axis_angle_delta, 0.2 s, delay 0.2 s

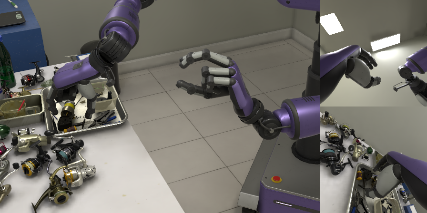R 810 -824 64, -7 -19 -98, 37 -92 15, 67, tips 26 18 217, 26 144 219, 11 78 115, -17 73 101, -39 72 92. L 779 -371 295, 39 -91 15, 4 -14 -99, 54, tips 27 -42 218, 41 -122 219, 11 -122 219, -17 -70 116, -38 -68 105. Camera 2104 154 1063, -77 -36 -53, -40 91 -4

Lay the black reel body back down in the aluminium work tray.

right position: -1.8 1.0 6.3; rotation: 0.45 0.89 -0.09 0.4; gripper: 6.4; thumb: 0.0 0.2 0.0; index: 0.0 0.0 0.0; middle: 0.0 -0.1 1.4; ring: -0.1 0.0 1.1; little: 0.2 -0.3 1.2
left position: 0.0 0.0 0.0; rotation: 0.76 0.57 0.32 0.1; thumb: 0.0 -0.1 0.0; index: 0.0 0.0 0.0; middle: 0.0 0.0 0.0; ring: 0.0 0.0 0.0; little: 0.1 0.1 -0.1
